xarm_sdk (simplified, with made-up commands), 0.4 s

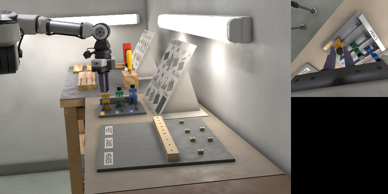R 561 320 101, 0 0 -100, 51 86 0, 22. Base. Camera 511 -1314 404, 12 97 -21, 99 -14 -5
arm.set_servo_cartesian([560.9, 319.7, 101.0, -179.9, -0.2, 149.3])
arm.set_gripper_position(171)
base.move(0.0, 0.0, 0.0)

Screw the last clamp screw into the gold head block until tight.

arm.set_servo_cartesian([560.9, 319.6, 101.1, -179.8, -0.2, 149.4])
arm.set_gripper_position(140)
base.move(0.1, 0.0, 0.0)
